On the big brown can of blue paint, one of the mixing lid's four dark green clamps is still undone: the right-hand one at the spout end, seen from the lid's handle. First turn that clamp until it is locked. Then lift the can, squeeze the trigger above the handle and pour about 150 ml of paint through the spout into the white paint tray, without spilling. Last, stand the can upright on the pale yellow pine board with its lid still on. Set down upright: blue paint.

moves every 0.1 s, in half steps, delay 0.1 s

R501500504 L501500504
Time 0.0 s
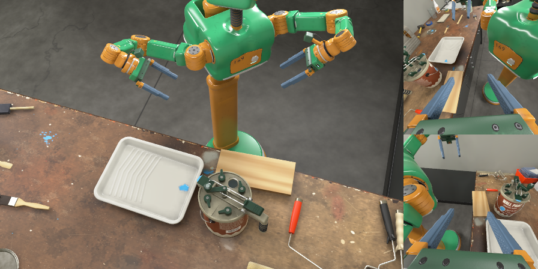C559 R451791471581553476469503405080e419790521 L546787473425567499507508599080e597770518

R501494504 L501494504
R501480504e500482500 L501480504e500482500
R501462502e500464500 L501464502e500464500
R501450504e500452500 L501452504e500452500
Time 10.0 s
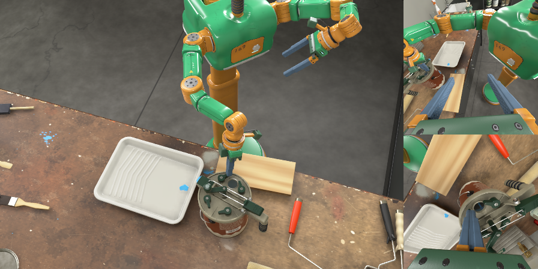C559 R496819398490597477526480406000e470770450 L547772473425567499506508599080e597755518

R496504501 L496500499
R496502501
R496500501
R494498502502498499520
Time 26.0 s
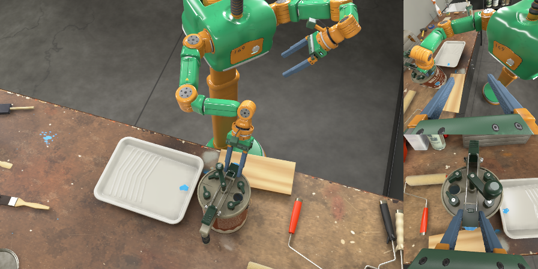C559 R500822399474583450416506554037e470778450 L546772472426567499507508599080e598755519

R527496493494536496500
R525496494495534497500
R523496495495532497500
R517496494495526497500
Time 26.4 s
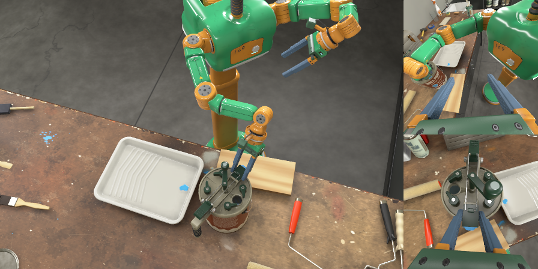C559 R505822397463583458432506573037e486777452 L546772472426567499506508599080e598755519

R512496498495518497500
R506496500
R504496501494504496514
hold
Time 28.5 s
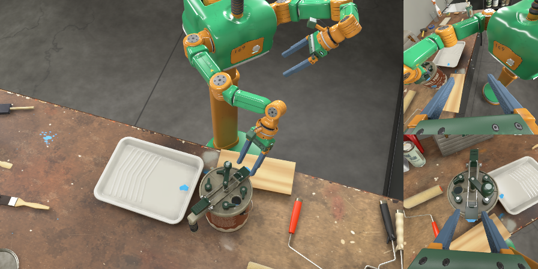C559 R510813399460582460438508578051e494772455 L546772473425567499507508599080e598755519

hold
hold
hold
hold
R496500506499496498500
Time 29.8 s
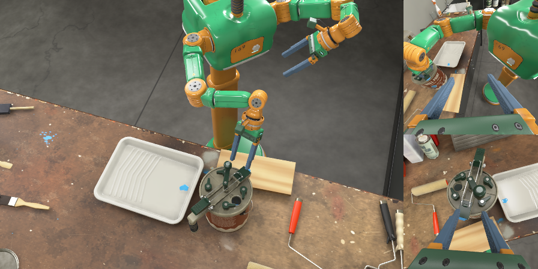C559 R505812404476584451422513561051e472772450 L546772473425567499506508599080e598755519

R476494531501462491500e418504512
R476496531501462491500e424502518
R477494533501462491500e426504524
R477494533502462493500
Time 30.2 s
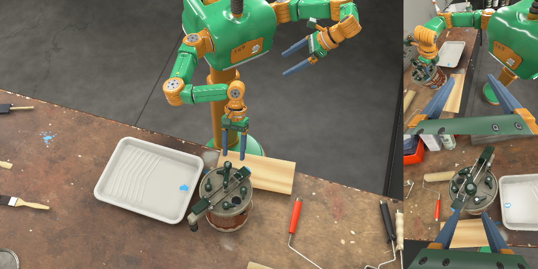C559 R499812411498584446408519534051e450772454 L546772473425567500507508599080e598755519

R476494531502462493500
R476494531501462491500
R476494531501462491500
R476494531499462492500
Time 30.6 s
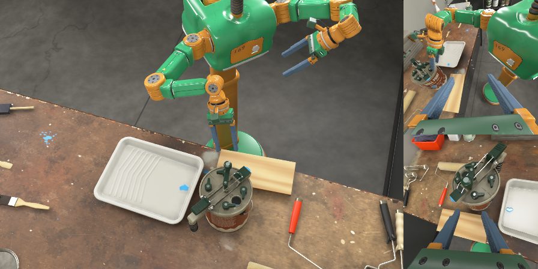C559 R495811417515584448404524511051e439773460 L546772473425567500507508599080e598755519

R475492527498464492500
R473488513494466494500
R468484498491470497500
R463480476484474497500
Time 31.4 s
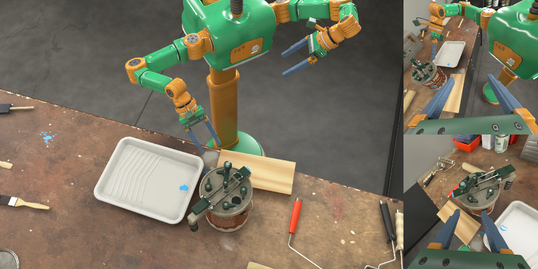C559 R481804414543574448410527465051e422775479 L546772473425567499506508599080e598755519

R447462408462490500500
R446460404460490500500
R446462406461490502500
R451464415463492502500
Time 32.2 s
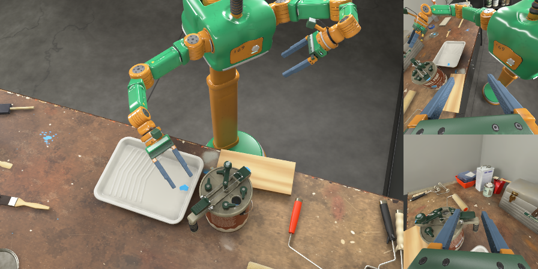C559 R460790378553543427418505444051e427776471 L546772473426567499506508599080e598755519

R489490478490498501500
R497494490
hold
hold
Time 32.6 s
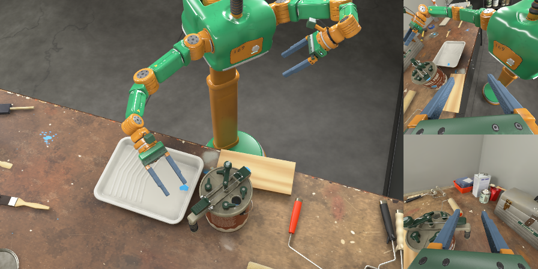C559 R457787372554537425419500442051e431776467 L546772473426567499506508599080e598755519

hold
hold
hold
R505500503
R508500504
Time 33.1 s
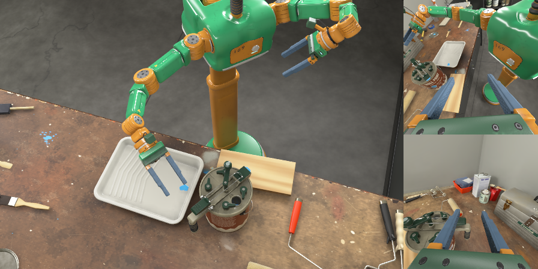C559 R457787372554537425419500442051e431776467 L546772473426567499507508599080e598755519

hold
hold
hold
R501500504 L501502504
R501508504e503504497 L501510504e499510496
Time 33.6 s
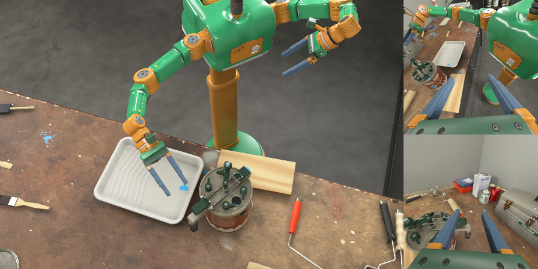C559 R458787372554538425419500442051e431776467 L546772473426567499507508599080e598755519

R503520503e503516497 L501522504e499522496
R501530504e503530497 L501532504e497532497
R501540504e503542497 L501540504e497540497
R501548504e501548497 L501548504e499548498
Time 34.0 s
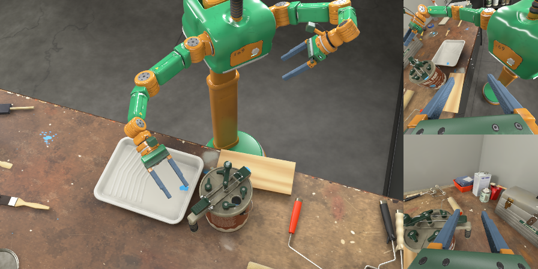C559 R458794372554537425419500442051e431782467 L546779473426567499506508599080e598762519

R504554505e500550500 L501558504e504552499
R502550506e500544500 L501552504e502548499
R501542504e503542497 L499544504e499542496
R501538504e503542497 L499538504e497540497
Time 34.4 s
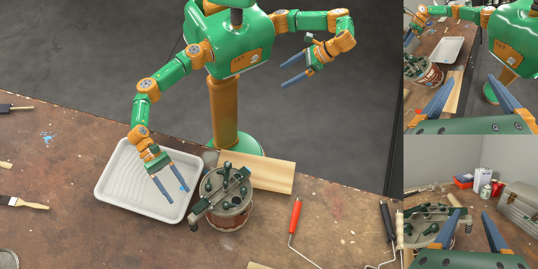C559 R458803372554537425419500442051e431789467 L546788473425567499506508599080e598769519

R501540504e503542497 L501542504e497542497
R501542504e503544497 L501544504e497544497
R501544504e503546497 L501546504e499546496
R501542504e503544497 L501542504e499544496
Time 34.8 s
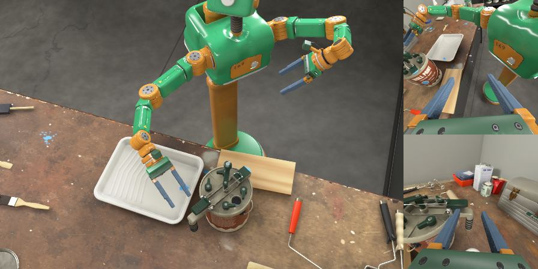C559 R458812372554537425419500442051e431798467 L546797473425567499506508599080e598778519

R501540504e503542497 L501542504e499542498
R501538504e503542497 L501540504e497542497
R501544504e501544497 L501544504e499544496
R501542504e501542497 L499544504e499542496
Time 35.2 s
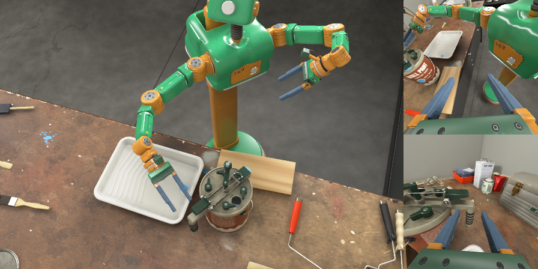C559 R458821372554537425419500442051e431807467 L546806473425567499506508599080e598787519

R501540504e501542497 L499542504e499542498
R501538504e503542497 L501540504e497540497
R501540504e503544497 L501542504e497542497
R501542504e503546497 L501544504e499544496
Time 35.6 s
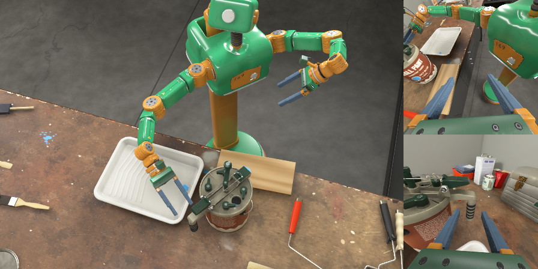C559 R458830372554537425419500442051e431816467 L546815473425567499506508599080e598796519

R501542504e501544497 L501544504e499544496
R503542503e501542497 L501542504e499544496
R501536504e503540497 L501538504e496540495
R501528504e505540496 L501530504e494536494
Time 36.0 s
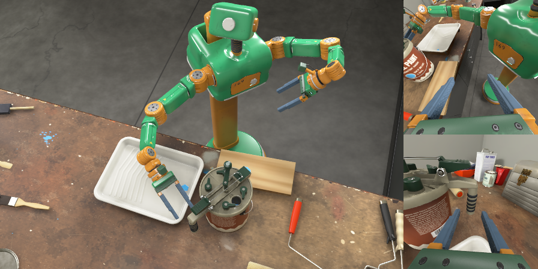C559 R458839372554537425419500442051e431825467 L546824473426567499506508599080e598805519

R501518504e505528496 L501520502e494524496
L501508502e497510497
hold
hold
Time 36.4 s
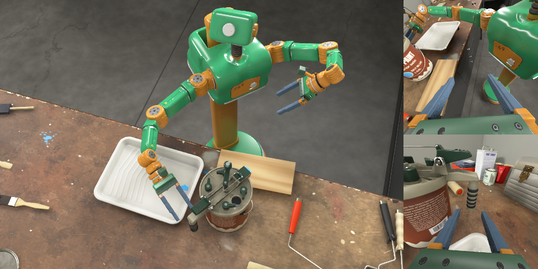C559 R458842372554537425419500442051e431830467 L546827473426567499507508599080e597810519

hold
hold
R507500496495502497497
R514502485487504494500
R523504474479506488500
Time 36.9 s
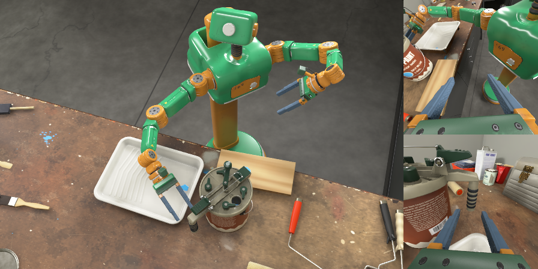C559 R458842372554536424418500442051e431831467 L546827473426567499506508599080e597810519

R527506466475508483500
R528508462475510483500
R526508462479510486500
R524508465487506492500
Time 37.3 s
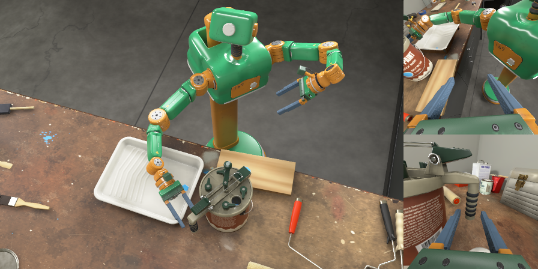C559 R463843364553518417416500446048e433835465 L546827473426567499506508599080e597810519

R521506468492504496500
R519502475
R514500485
hold
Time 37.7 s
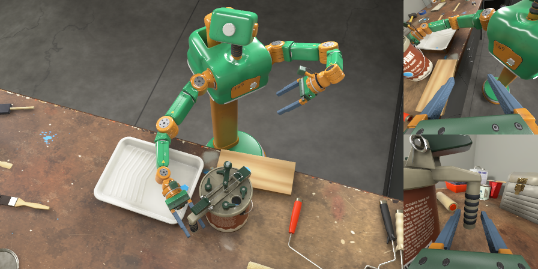C559 R467844357551510414414500449048e441839459 L546827472426567499506508599080e597810519

R503500501500500500500
hold
R501498504
hold
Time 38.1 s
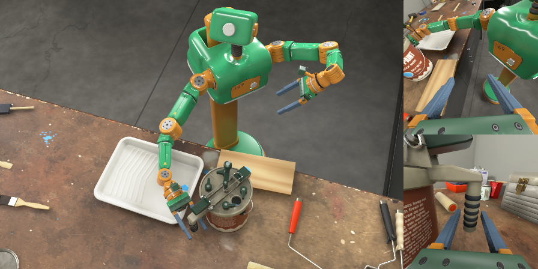C559 R468844355551510414414500449048e443839458 L546827473426567499506508599080e597810519

R501498504500500500460
R501498504500500500460
R502498506500500500460
hold
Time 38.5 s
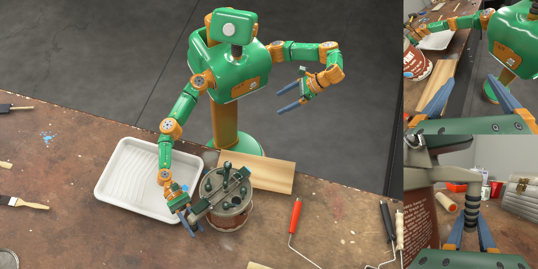C559 R468844355551510415414500449024e443839458 L546827473425567499506508599080e597810519

hold
hold
R504494505499500503500
R508488506495498504500
R518478509492496509500
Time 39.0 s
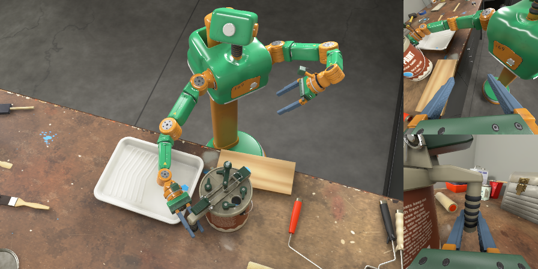C559 R468844355551510415414500449024e443838458 L546827472426567500507508599080e597810519

R527464512487494513500
R537452517482490516500
R545444521479488519500
R550442524477486520500
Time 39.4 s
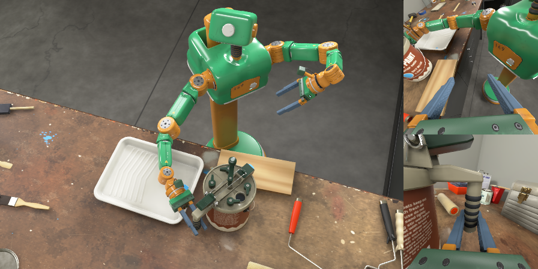C559 R472839356553508416416489446024e442837458 L546827472426567500507508599080e598810519

R550442526477486520500
R552444530477486520500
R551446534475486519500
R550448536476486518500 L499500504
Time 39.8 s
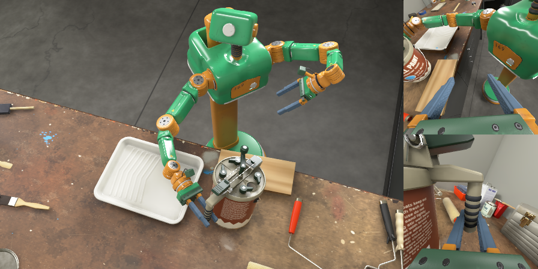C559 R482828360559505420425468443024e441834459 L546827472426567500507508599080e598810519

R550450538476486518500
R550452543476486516500
R547452548475486514500
R546452550475486514500
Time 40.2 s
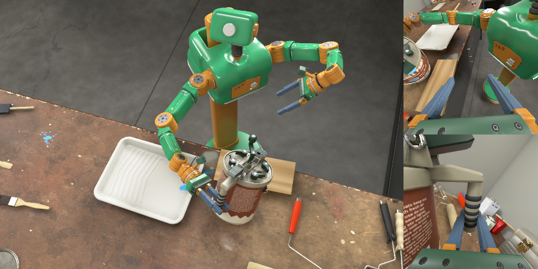C559 R493818367566500425436448444024e439832460 L546827473425567500507508599080e598810519

R544452553475486514500
R543452555476488512500
R540452559478488509500
R539450563479486507500
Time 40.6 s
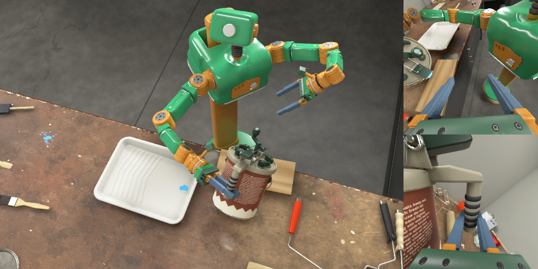C559 R503810378574495432451427452025e437830462 L546827472426567500507508599080e598810519

R539450567479486507500e496484506
R535454564481488506500
R531462557485490505500
R522470543489492504500
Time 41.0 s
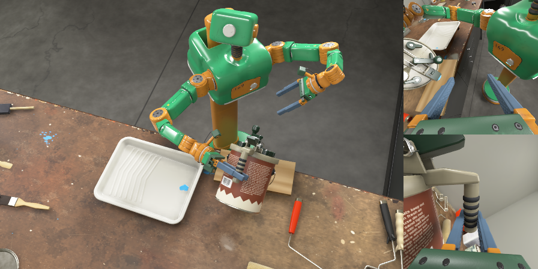C559 R510803389579491440461417461025e435828463 L546827472425567500507508599080e598810519

R514476531492494502500
R509484520
R504490511501498497500
R502492508
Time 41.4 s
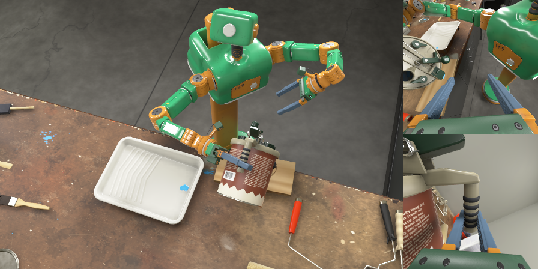C559 R513800394582490444466412466025e434827464 L546827472426567500507508599080e598810519

hold
hold
hold
R494486508500500500500
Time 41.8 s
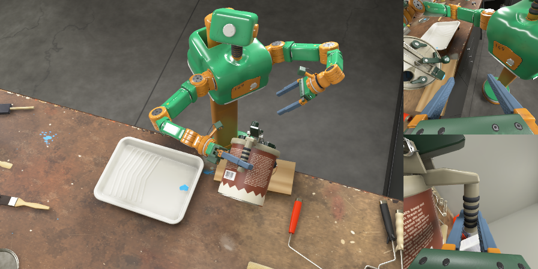C559 R514800395582489444466412466025e435827464 L546827472426567500507508599080e598810519

R489478510498502501500
R479466513496504501500
R471456516492506501500
R461444517489506504500
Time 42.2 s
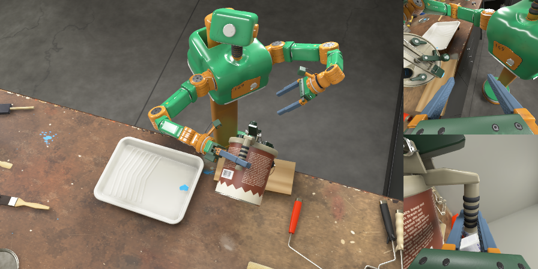C559 R511796396582489444468410470025e433826465 L546827472425567500507508599080e598810519

R454436519485508507500 L500500506500500500494
R445432520485510507500
R439434520483514506500 L496498506499500503480
R432442518483516507500 L486494502497498505500
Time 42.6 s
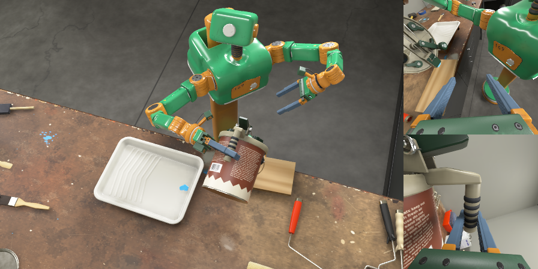C559 R502786399580488441472406481025e431824467 L546827472425567500507508599074e598810519

R428452517485518507500 L476490497499496509486
R423464514488522508500 L463486491501496515500
R418472514488524508500 L451482486500494519486
R414478513488526508500 L441476481499492523500
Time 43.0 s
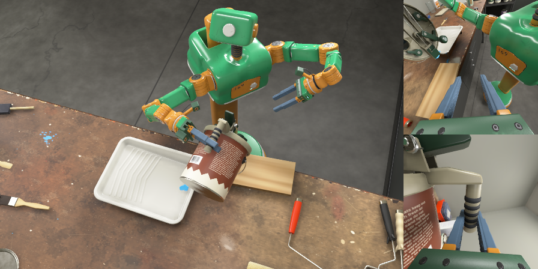C559 R484777402572487431479402496024e427824473 L540825470421561498504508600036e597811517

R412480514488526508500 L433472480498490528490
R412480514489526510500 L430470479499490530500
R414482515489526510500 L430470479499490530495
R419482516488526508500 L432470478499490530500
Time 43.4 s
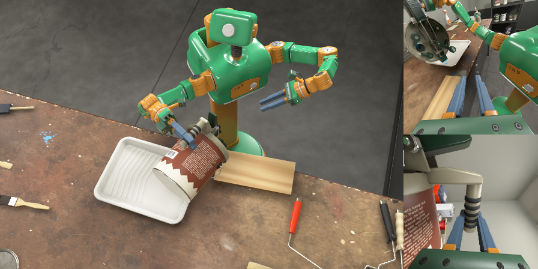C559 R465775404560487421488401507024e424826478 L525820465411545493496508600017e596813513

R425482516489524510500 L434470477499490530495
R441482519485520513500 L436470479498490528500
R459482522483516514500 L439470480498490526496e482506476
R483482526482510516500 L443472481498490526500e479504473
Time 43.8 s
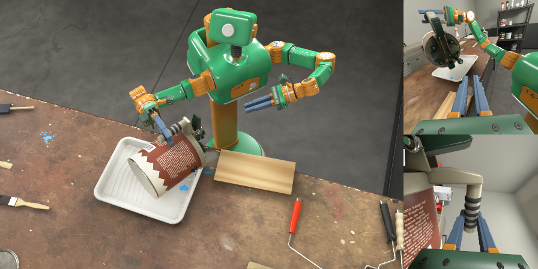C559 R450773407548485413499401517024e422828481 L511814459405528487488506599006e593815509

R502484531483508520500 L445472480498490526500
R520484536482504523500 L445474480498490526500
R531486538480500523500 L445472480499490523494
R538486540481496525500 L448474481499492523500
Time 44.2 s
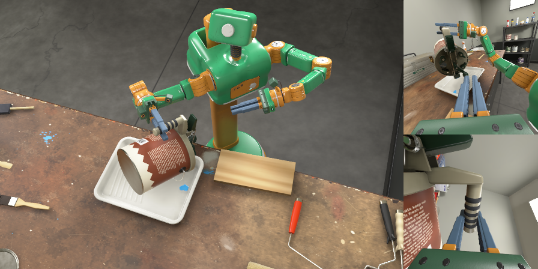C559 R450772412545482412512404525024e421829482 L500809454403513481481504598006e590817505

R540486540481498525500 L452476482499492521500
R538488538481498527500 L460478486498492520500
R537488536481498525500 L468482491499494515500
R531488532482498523500 L477486495499496511500
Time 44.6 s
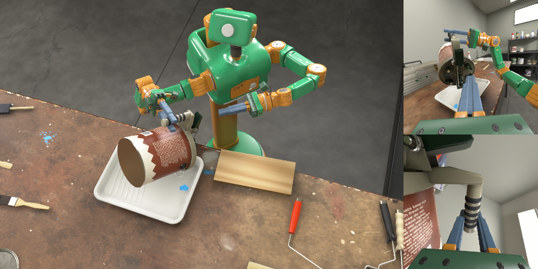C559 R457770419549480415529412538024e420830484 L489804449403498475475501597000e583820498

R526488527487498519500 L487490498500496506500
R521490520488498516500 L494494502499498504500
R516490516491498511500
R510492511
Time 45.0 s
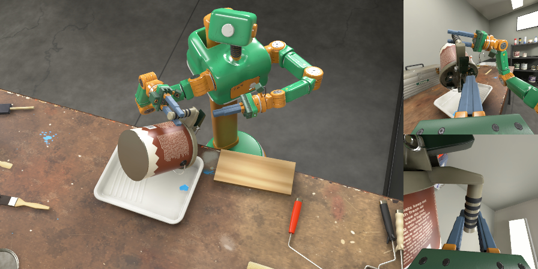C559 R461770423551479416536417542024e420829484 L486803447404494474474500597000e581820497

R507494508494500508500
hold
hold
R504494507496500506500
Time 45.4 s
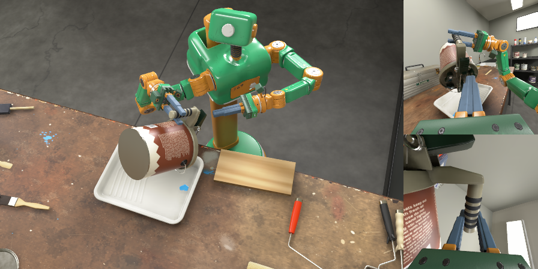C559 R462769423552479417538419544024e420829484 L486803447404494474474500597000e581820497

R504492507494500508500
L505498509
L506498513
hold
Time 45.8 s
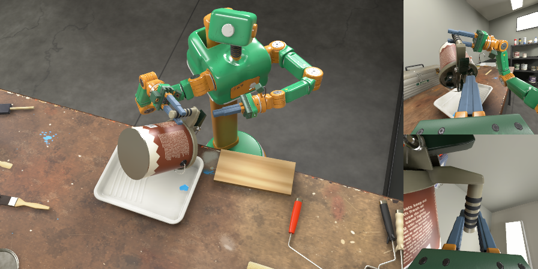C559 R462769423552479417539420545024e420829484 L486803447404494474474500597000e581820497

L503498510
hold
hold
R514498510491500511500 L504506505499498503500
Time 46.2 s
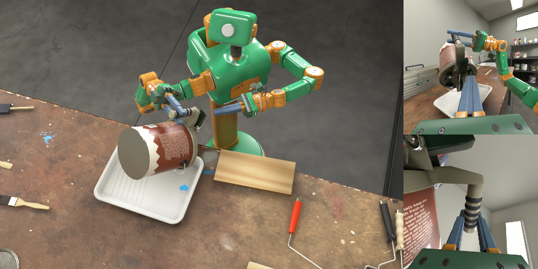C559 R462769423552479417539419545024e420829484 L486803448404494474474500597000e582820497

R524502515487498517500 L506514504
R532506521486498521500 L508522504497498505500
R535508522485498524500 L508528504496500508500
R537512524483498525500e496510508 L505532503497500509500
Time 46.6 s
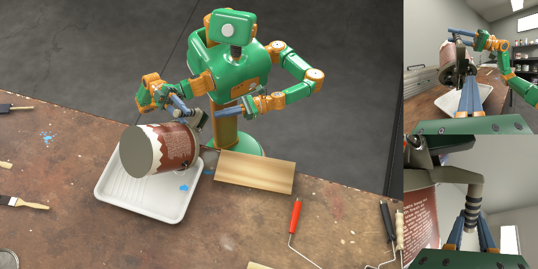C559 R466771425554478419545426549024e420830485 L487806448404491473473500596000e583824497

R538516526480496528500e497516509 L503534501499500509500e496532493
R538522526480496530500e495518512 L502536499497500509500e491554497
R538524528478496530500e496518514 L502538499497500509500
R536526526478496528500e495516518 L502538499497500509500
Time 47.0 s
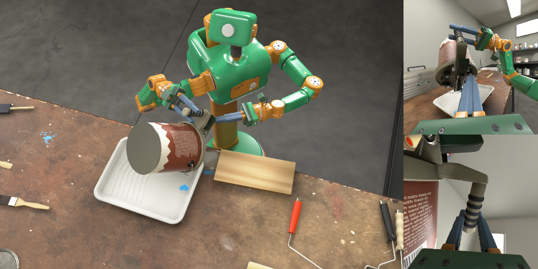C559 R473776429559478422554439558027e419833488 L487814447405483473473500596000e582834496

R533528525478496528500e497518516 L501538497497500509500
R530528522480498528500 L499536498498502507500
R525526519481498527500 L497534497498502507500
R522524516483496525500 L497528499498500507500
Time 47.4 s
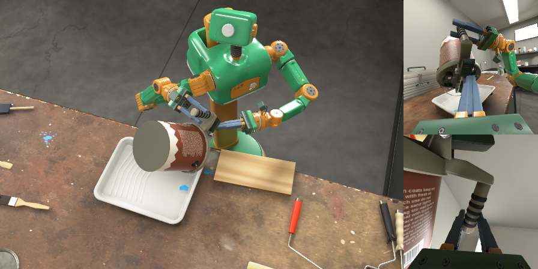C559 R479784433564479426561456565028e418838493 L486823445406476475474500596000e578849497

R519520515486498521500 L498524501497500505500
R513510513488500514500 L501512502499500503500
hold
R507494508 L502498506
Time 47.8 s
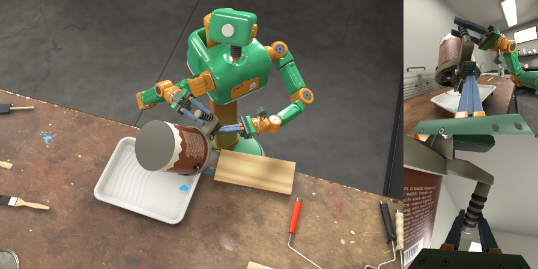C559 R481788434566479428563462568028e417840495 L486826444407473475474500597000e576853497

hold
hold
R506492506
R506492506494500508500
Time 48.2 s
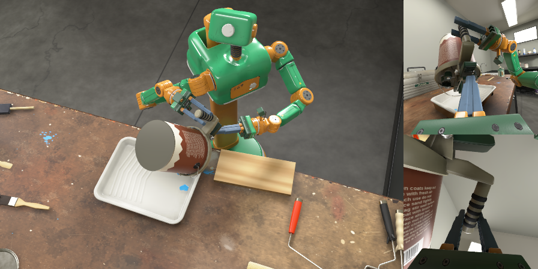C559 R481788434566480428563462568028e417840495 L486826444407473475474500596000e575853497

hold
R502492506492500509500 L504496505
R497490503491500511500 L504492505499500503500
R489486499 L501486502497500503500
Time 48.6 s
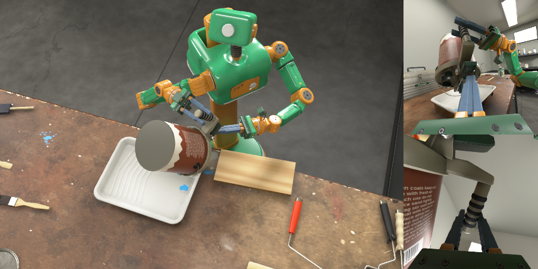C559 R480788433566481428563463568028e417840495 L486826444407473475474500596000e575853497

R485482499489500512500 L498480501497500503500
R484482497489500512500 L494476500497500505500
R487482498489502512500 L491474497497500505500
R492486501 L488474495497500503500
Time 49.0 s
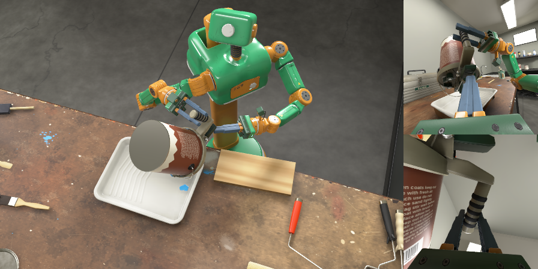C559 R476785432567481428564466569028e418839494 L484822443408470475474501597000e573852496

R497488503490502509500 L484472495
R502490506 L482474495
L484474497499498503500
L484474497
